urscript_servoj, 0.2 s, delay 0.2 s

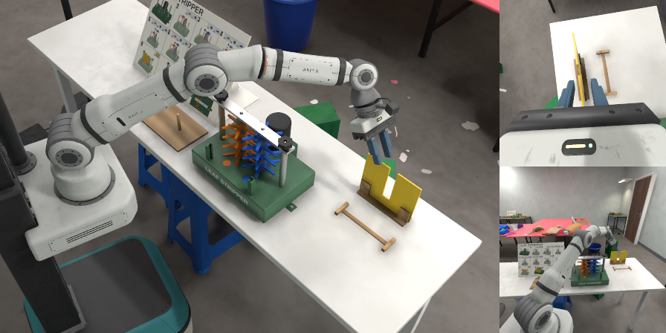R joints 23 55 48 -31 62 -113, 739 -401 176, 9 -53 -84, -98 -18 1, 30. Torso joints 431. Base. Camera -46 -1087 1252, 33 57 -75, 87 -49 1
servoj([0.4054, 0.9521, 0.8365, -0.5381, 1.0863, -1.9659])
rq_move(186)
set_torso([0.431])
set_base([0.000, 0.000, 0.0000])

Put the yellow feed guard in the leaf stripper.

servoj([0.4133, 0.9535, 0.8422, -0.5245, 1.0342, -2.0223])
